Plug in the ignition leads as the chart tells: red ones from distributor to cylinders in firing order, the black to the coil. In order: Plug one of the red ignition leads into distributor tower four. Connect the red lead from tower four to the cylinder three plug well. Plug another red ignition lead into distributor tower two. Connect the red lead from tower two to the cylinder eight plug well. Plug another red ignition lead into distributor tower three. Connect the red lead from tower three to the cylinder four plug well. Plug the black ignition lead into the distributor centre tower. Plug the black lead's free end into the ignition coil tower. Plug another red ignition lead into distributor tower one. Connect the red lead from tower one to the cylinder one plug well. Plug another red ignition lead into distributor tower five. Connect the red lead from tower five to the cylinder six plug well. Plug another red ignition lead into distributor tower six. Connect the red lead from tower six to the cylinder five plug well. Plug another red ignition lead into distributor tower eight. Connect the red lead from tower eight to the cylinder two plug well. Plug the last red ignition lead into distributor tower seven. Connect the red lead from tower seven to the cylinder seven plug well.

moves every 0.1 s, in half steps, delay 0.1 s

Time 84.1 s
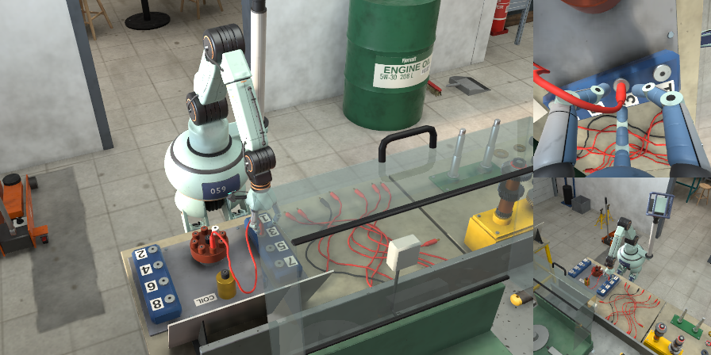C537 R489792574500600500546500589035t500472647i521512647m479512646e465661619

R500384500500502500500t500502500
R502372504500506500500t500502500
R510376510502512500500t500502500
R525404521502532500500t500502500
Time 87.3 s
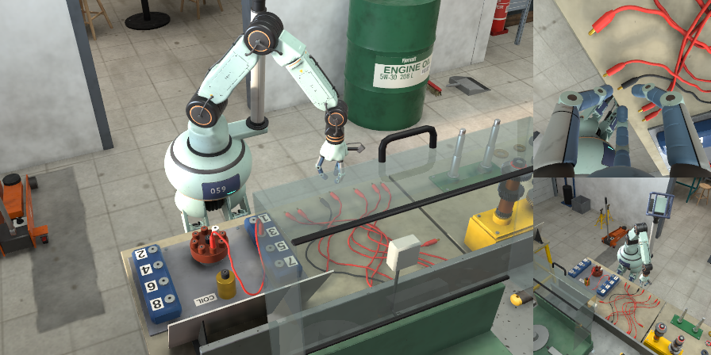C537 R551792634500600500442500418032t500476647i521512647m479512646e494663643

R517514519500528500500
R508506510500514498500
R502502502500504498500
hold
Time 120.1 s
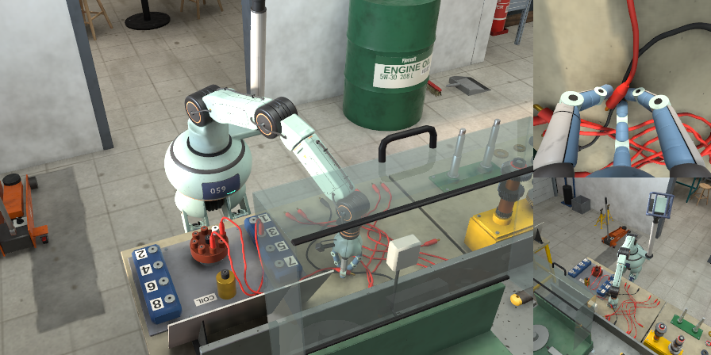C537 R553816546497600501524500597016t500477647i510506647m488507647e502711600

hold
Rm505497499
hold
hold
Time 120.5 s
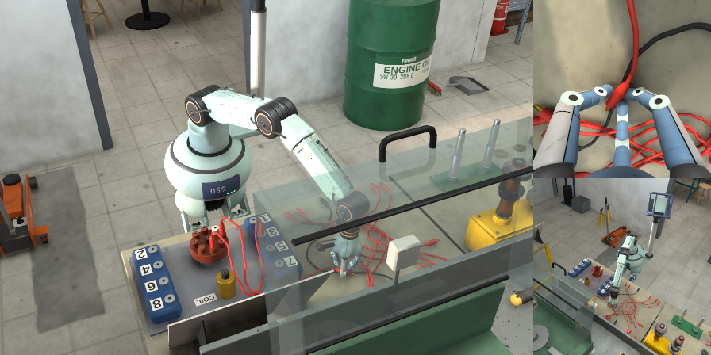C537 R553816546497600501524500597015t500477647i510506647m490506647e502711600

Rt500507497i492495495m507496496
Rt500518492i480488486m519489487
Rt500526486i471483476m529483476
Rt500527485i472483475m529482474
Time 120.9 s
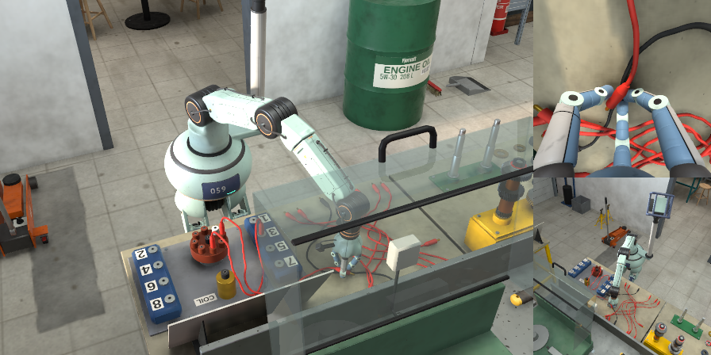C537 R553816546497600501524500597009t500479646i506504645m493505646e502712600

Rm528483475
Rt500525486
hold
hold
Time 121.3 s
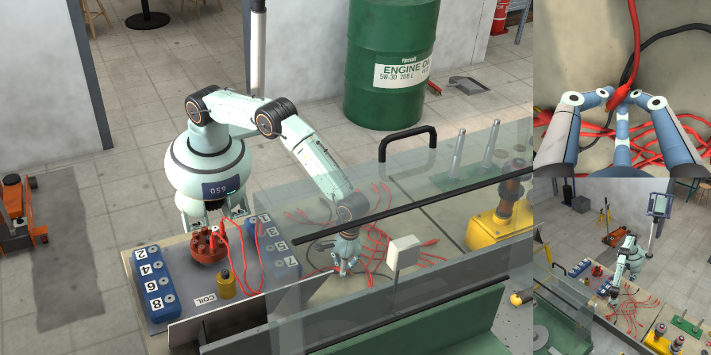C537 R553816546496600501524500597006t500480645i505504644m494504645e502712600

R498486500
R498468500
R500450500
R500442502
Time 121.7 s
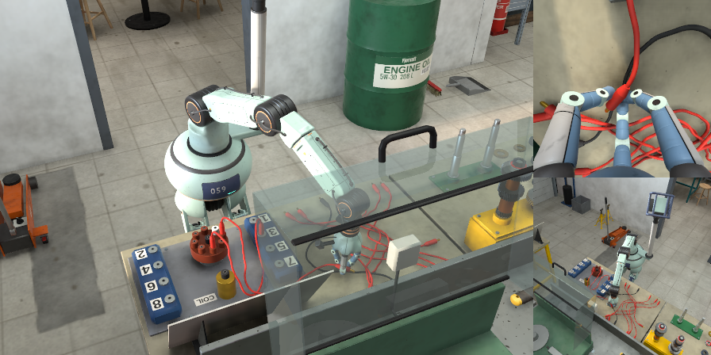C537 R553812546496600501524500597006t500480645i505504644m494504645e501709600

R500448500
R500464500
R500482500
R500494500
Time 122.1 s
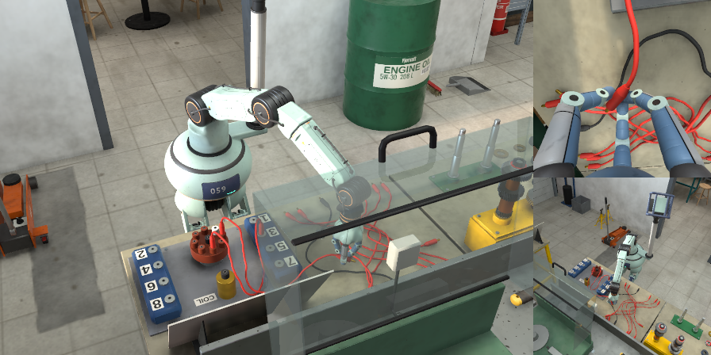C537 R553802546496600501524500597006t500480645i505504644m494504645e500703602

hold
hold
hold
R498474498500502500500
R492444496500504502500
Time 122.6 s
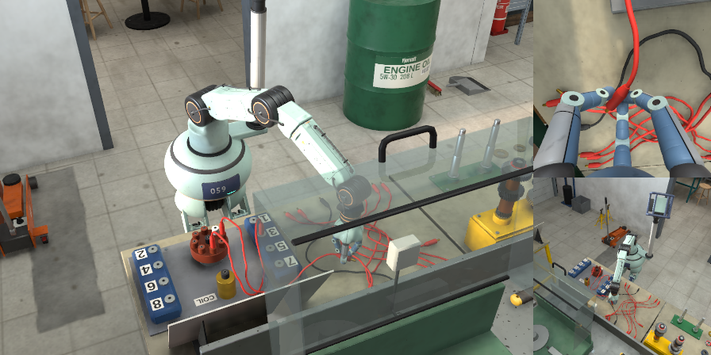C537 R553801546496600501524500597006t500480645i505504644m494504645e500703602

R478416493500512504500
R461398488500520506500
R449392482502528506500
R443396481504532508500
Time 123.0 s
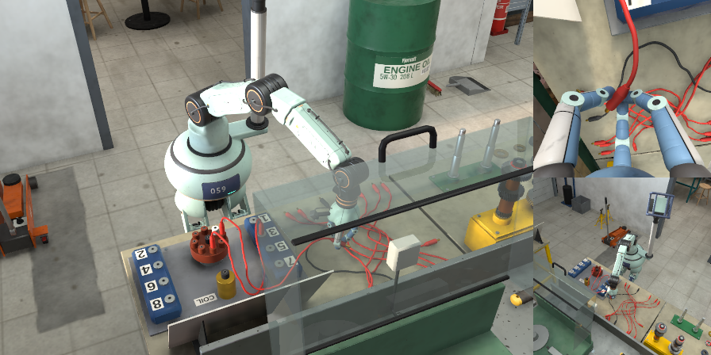C537 R546781544493600502535500594006t500480645i505504644m494504645e495694604

R435402479504536508500
R427408479504538508500
R415418480506542508500
R403434480504546506500
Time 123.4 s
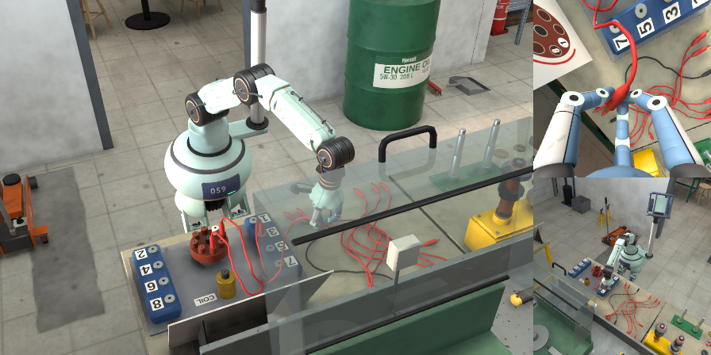C537 R531760540490599508560500580006t500480645i505504644m494504645e487685604

R391454483504550504500
R387470489504552502500
R385482491502552502500
R384488493500552502500
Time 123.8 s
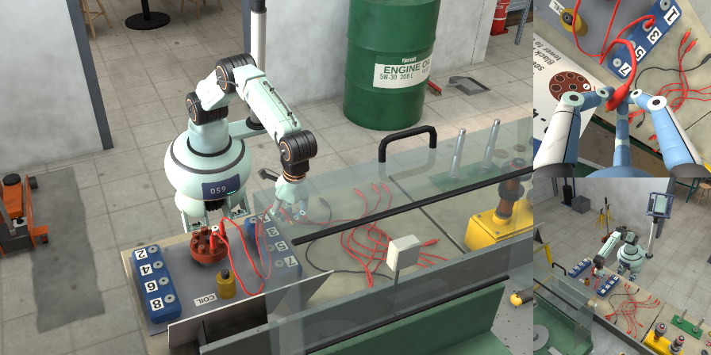C537 R507751537492599514586499551006t500480645i505504644m494504645e474676604

R381492492500552502500
R383492491502552502500
R387494491502552502500
R391494489504552502500
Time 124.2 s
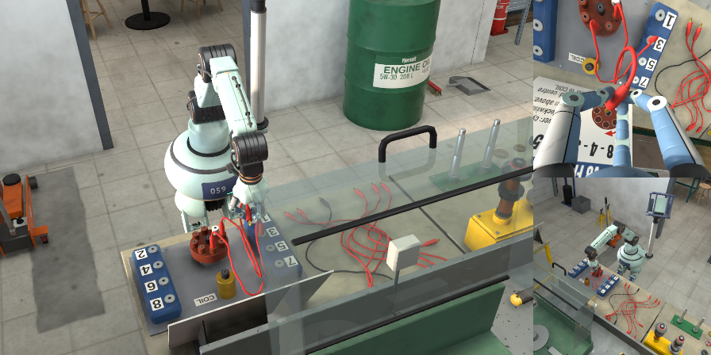C537 R482749535498599517599500513006t500480645i505504644m494504645e461669606

R403498484508552500500
R417502478512550499500
R431506471514548497500
R442510469516548495500
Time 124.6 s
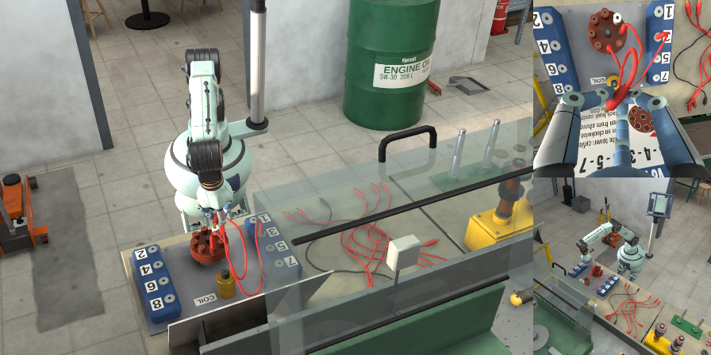C537 R462748531507597523597499474006t500480645i505504644m494504645e451670602

R452514466520548493500
R460516464520548489500
R462516462519548487500
R464516464517546485500
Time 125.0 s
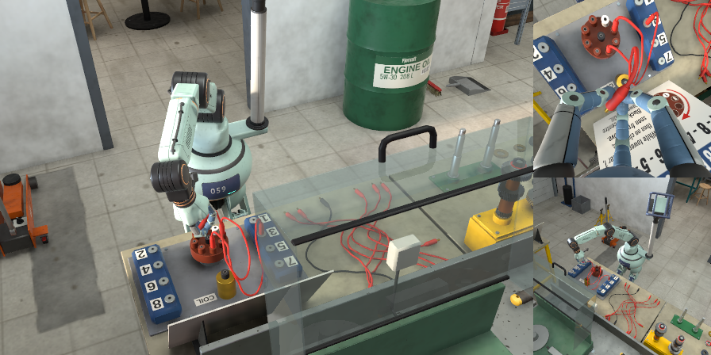C537 R452751523523592531581500441006t500480645i505504644m494504645e442682591

R464518466515546483500
R464518466515548481500
R462520466513548479500
R462522468513546477500
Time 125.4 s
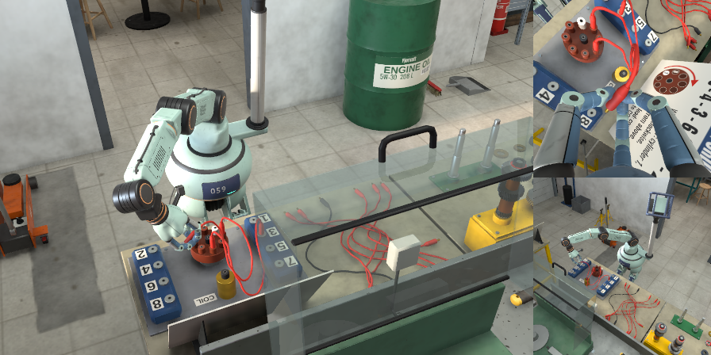C537 R444755515546584530554500416006t500480645i505504644m494504645e431698583

R463526472511544473500
R463532476509544472500
R463540480507542470500
R463548484504538466500
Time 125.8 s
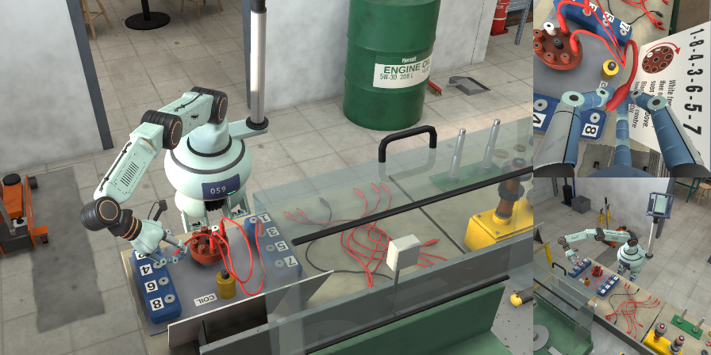C537 R437760509570570517523500403006t500480645i505504644m494504645e419708581

R463558488504536462500
R464566492502534460500
R470576495500530462500
R476580497496524466500
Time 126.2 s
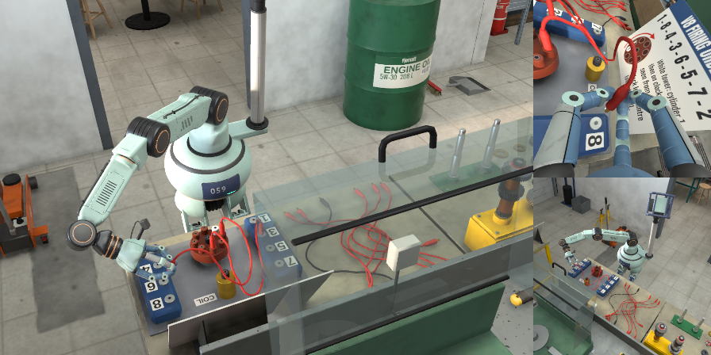C537 R429773505588546497497500400006t500480645i505504644m494504645e409714582

R486570499497514476500
R494554500497506484500
R498528500
R500508500
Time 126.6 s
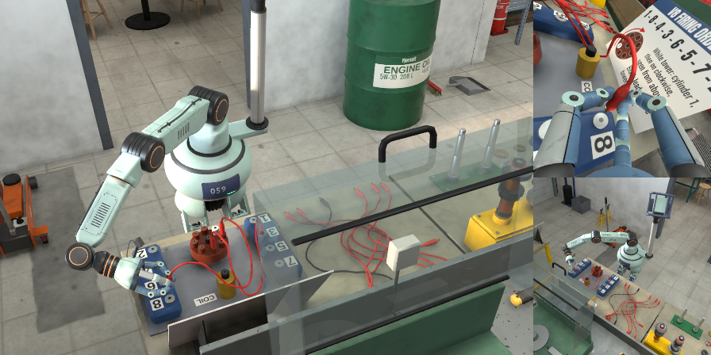C537 R427786505594531488487500401006t500480645i505504644m494504645e403728582

R502500502500500500500
hold
hold
hold
R496506500t500522489i477485481m524486480
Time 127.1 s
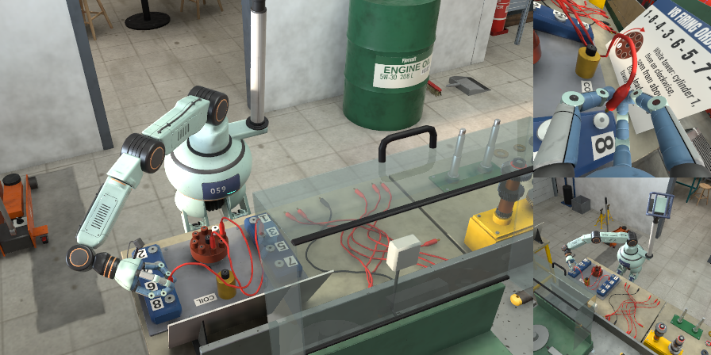C537 R427787505594531488487500401006t500480645i505504644m494504645e403728582

R494514500t500519491i480487484m521487484
R494522500t500517492i482488486m519488486
R494524500t500516493i483489488m517489487
R496524498t500515493i484490489m516490488
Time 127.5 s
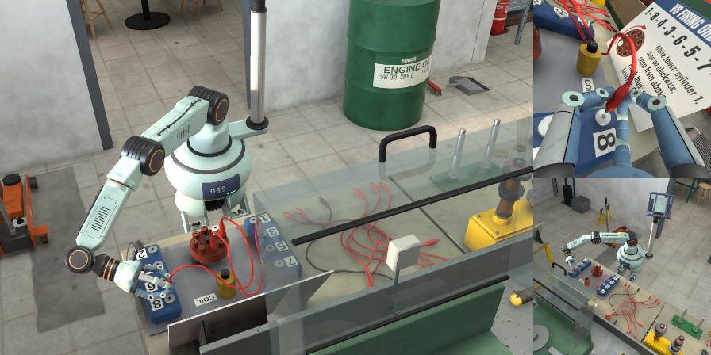C537 R426789505594531488487500401006t500480646i505504644m494504645e402732582

R500522498t500515494i485490490m515491489
R504516498t500514494i485491490m515491490
R504510496i486491490m514491490
R498508498
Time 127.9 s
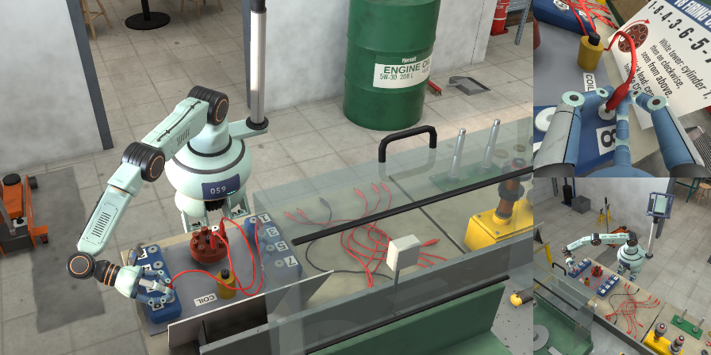C537 R426794505594531488487500401007t500479646i505504645m494504645e402737582

R494506502
R492504504i486491491
R492506502m513491491
R490506502t500513494
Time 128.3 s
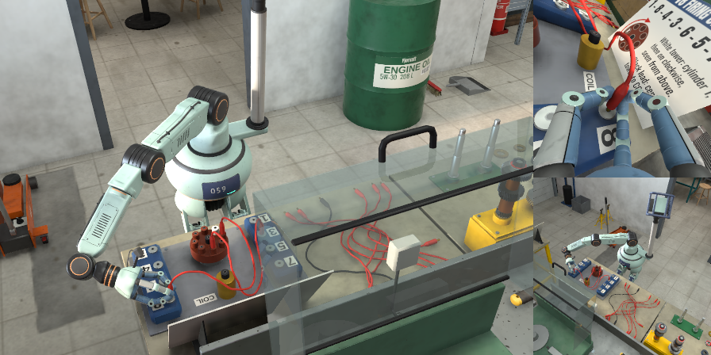C537 R425795505594531488487500401007t500479646i506504645m495504645e402738582

R492506502
R496508500m512491491
R498510500
R500512500
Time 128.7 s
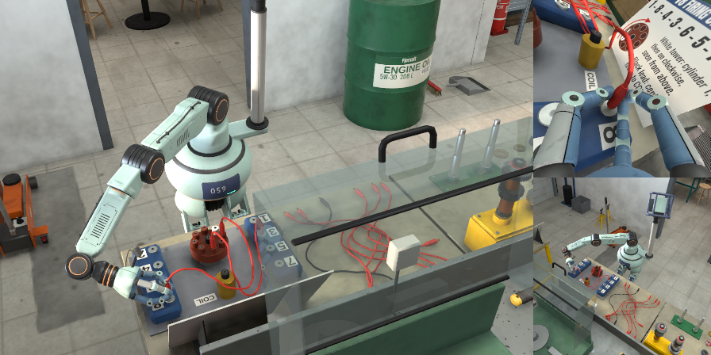C537 R424795505594530488487500401007t500479646i506503645m495504645e401739582

R500512498
R502512498
R504508498
R504508500i486493491
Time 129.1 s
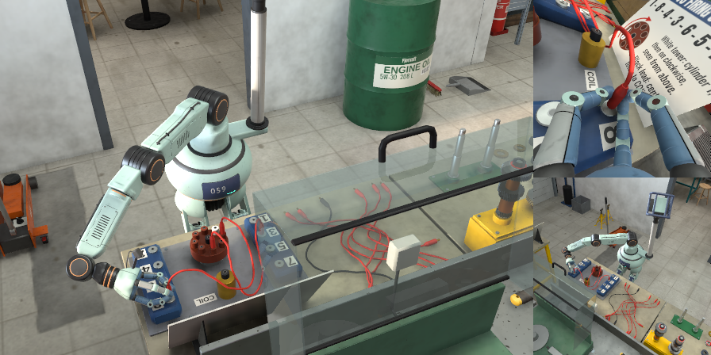C537 R425796505594530488487500401007t500479646i506503645m496504645e401740582

hold
hold
R500506500
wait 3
R500508500
hold
hold
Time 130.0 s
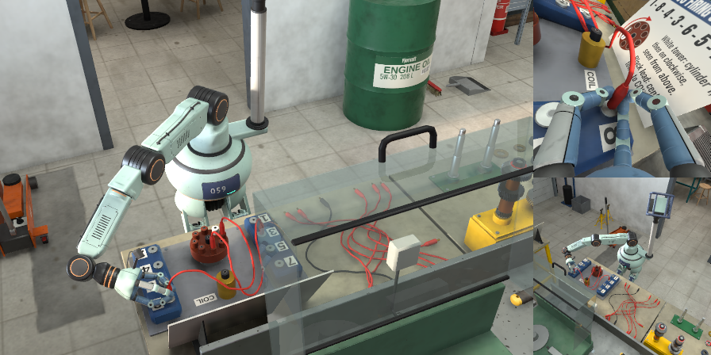C537 R425796505594531488487500401007t500479646i506503645m496505645e401740582

R500506500t500507498i492496496m506495496
Rt500499500i499500500m501500500
R500506500500500502500t500498500i502501500m498501500
Rt500496500i503502500m496502500
R500502500500502506500t500493500i511507500m488506501
R500500500502502510500t500493500i511507500m483507501
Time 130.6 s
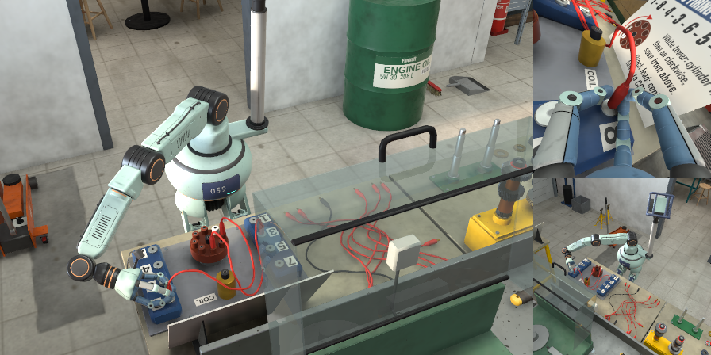C537 R425797505594532488487500401012t500476646i510504646m495506644e401739582

R500498500503504516500t500498500i510506501m480507502
R500500502505506522500t500504500m481506502
R500498502505508528500m483504502
R500496502506510534500i501501500m485503502
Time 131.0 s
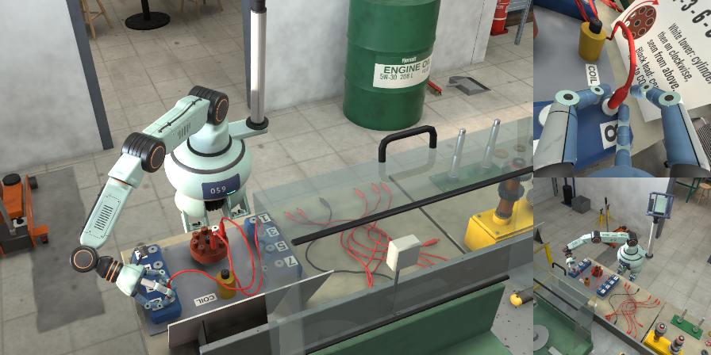C537 R425796505588545485483500401031t500474647i520511647m483513645e403728582

R502496504508512536500m486502502
R502496504510514534500
R502496502510516534500m493500502
R502494502509518532500m497499502
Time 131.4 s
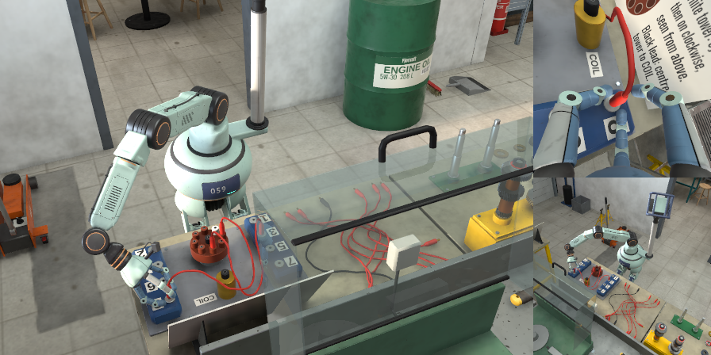C537 R425796505572567480474500404037t500476647i521511647m471515646e410709584

R504494502511520530500m500499501
R504494502511522530500m508498500
R504496502511524528500m509498499
R502496502513526525500m508498499
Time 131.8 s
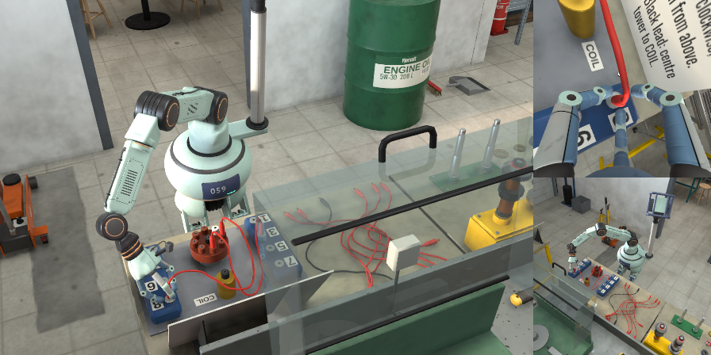C537 R425795506551582476459500409036t500476647i521512647m473514648e418696587

R502496500513526523500
R504496500513528521500
R504498500513530519500
R504498500513530519500m501500500
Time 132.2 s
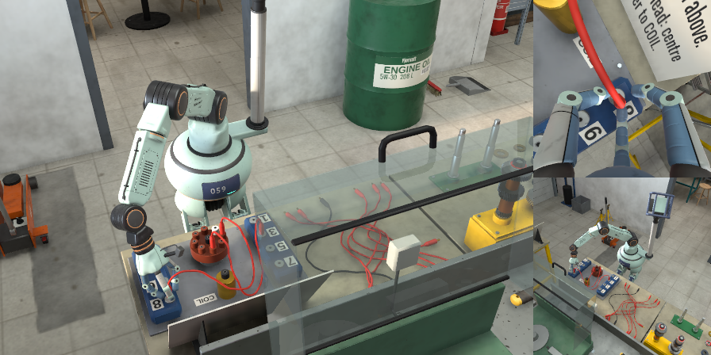C537 R425795506532592477440500420032t500476647i521512647m478512647e425689589

R502498502515530517500
R502498500517530515500
R502498498517530515500
R502500498517530513500
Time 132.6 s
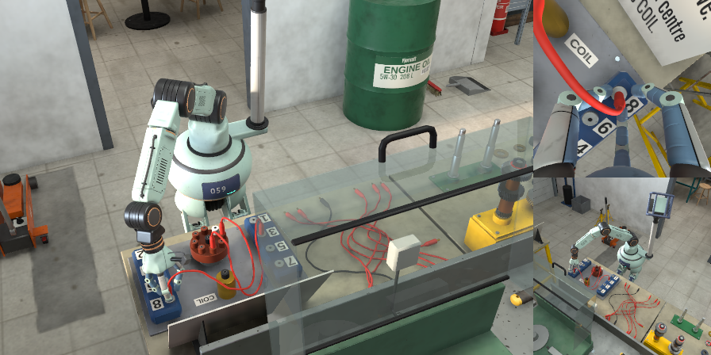C537 R425795506515597483424500435032t500476647i521512647m479512647e430687589

R502500500517530513500
R500500500517528511500
R502500500514524509500
R502500498512520507500
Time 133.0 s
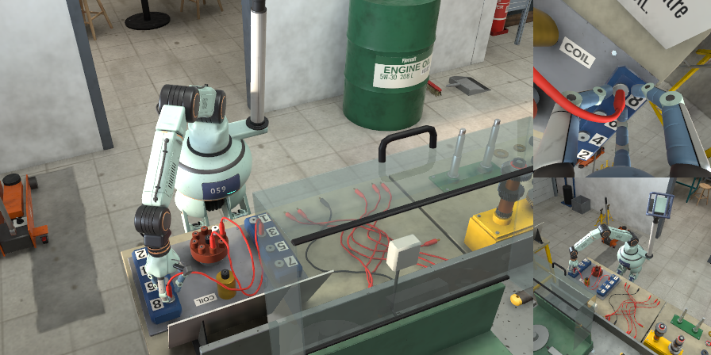C537 R425795507504600493412500453032t500476647i521512647m479512647e434690586

R500500500510514504500
R500500500508510502500
R500500500504506502500
hold
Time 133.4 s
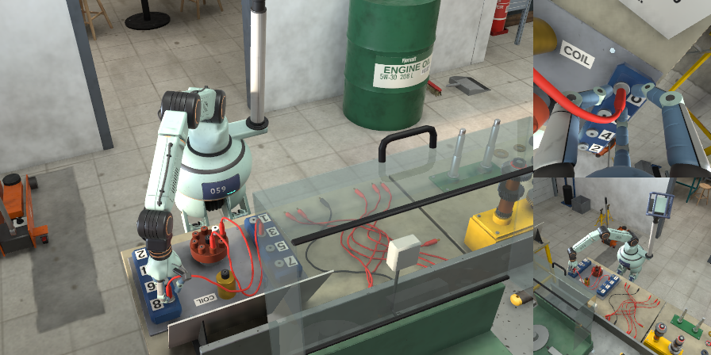C537 R425795507500600500408500462032t500476647i521512647m479512647e435694584

hold
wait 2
R498500502t500510500i496498500m505497500
R494500506
Rt500505500i496498500m505497500
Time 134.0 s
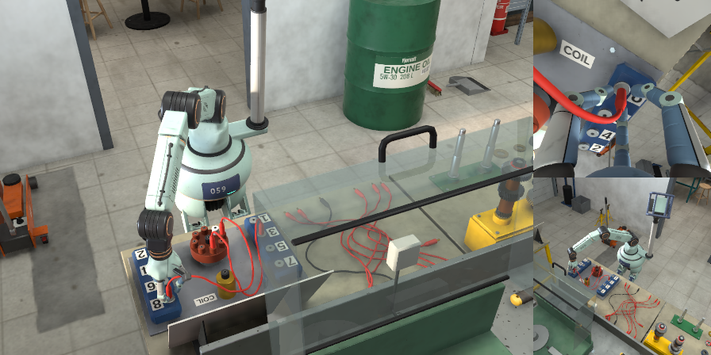C537 R425795507500600500407500462027t500480647i519511647m481511647e435694584

Rt500503500i496498500m505497500
Rt500500499i496498500m505497500
Ri496498500
Rt500506498i494497497m506496497
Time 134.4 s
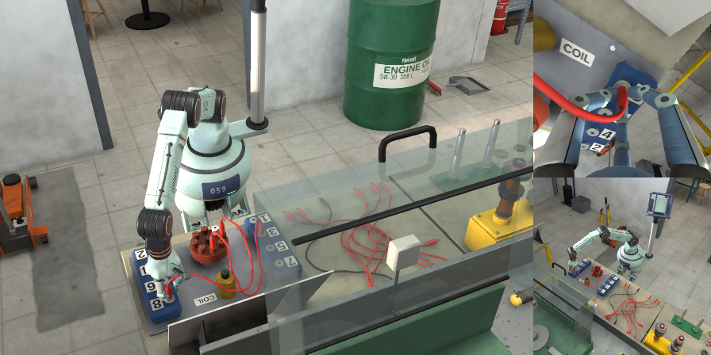C537 R424795507500600500407500462016t500484647i515509647m487508647e435693584

Rt500512495i488493493m512493492
Rt500510496i490494494m509495494
Rt500508497i492495496m506497496
Rt500508496i491494495m507496496
